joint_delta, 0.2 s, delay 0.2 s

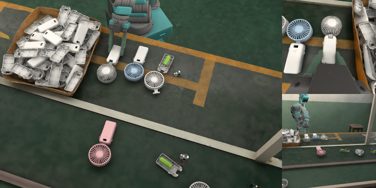R joints 27 -8 11 30 -41 18 36, 357 -260 776, 40 -40 -82, -71 -71 0, 43. Torso joints 215. Camera 1127 -519 1922, -41 20 -89, 46 89 -1

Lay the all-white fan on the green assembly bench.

R507499500503499496501492
